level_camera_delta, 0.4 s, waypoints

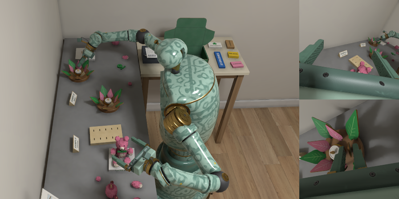R -365 1309 1666, -54 76 -35, -12 34 93, 18. L -31 1071 821, -79 8 61, 61 -5 79, 110. Base. Camera 1363, 5 69 72, 100 -7 0

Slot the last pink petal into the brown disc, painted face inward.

R509476511500500500500 L500500500 B500500500
